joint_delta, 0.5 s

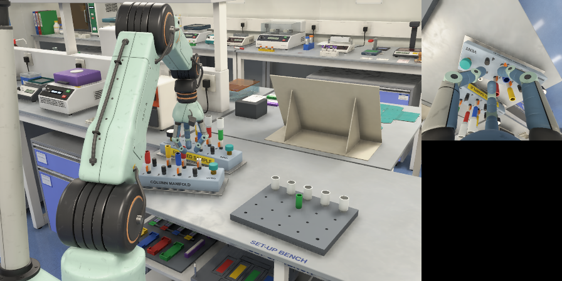R joints -25 29 84 -3 59 -80, 492 238 153, 0 1 -100, -30 95 1, 25, tips 0 -21 147, 18 10 146, -17 10 147. Torso joints 270. Base. Camera -403 -520 635, 74 56 -37, 59 -81 -4

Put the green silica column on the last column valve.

R628479550516467378501t500500500i499500500m499500500
